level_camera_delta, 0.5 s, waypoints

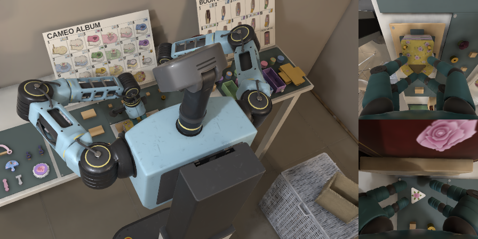R 149 1176 1062, 36 91 21, 49 0 -87, 36, tips 19 -26 110, 19 26 111, -19 26 111, -19 -26 111. L -18 1141 818, 18 98 8, -46 1 89, 37, tips 19 25 131, 19 -29 132, -19 -8 127, -19 7 127. Base. Camera 1204, 10 80 59, 99 -12 0

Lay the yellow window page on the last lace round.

R500522500500500500501t500498501i500500501m500500500r500499501 L500499500501500500512t500507500i500496499m500476504r500525504 B500500500
